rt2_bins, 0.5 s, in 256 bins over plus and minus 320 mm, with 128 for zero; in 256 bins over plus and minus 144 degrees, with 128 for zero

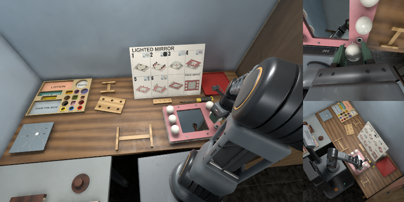R 294 -191 902, 0 2 -100, 25 -97 -1, 40. Base. Head -7 53. Camera 14 157 1454, 60 -8 -80, -13 -99 0

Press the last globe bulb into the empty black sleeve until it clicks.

0 125 122 118 128 128 128 165 128 128 128 128 128
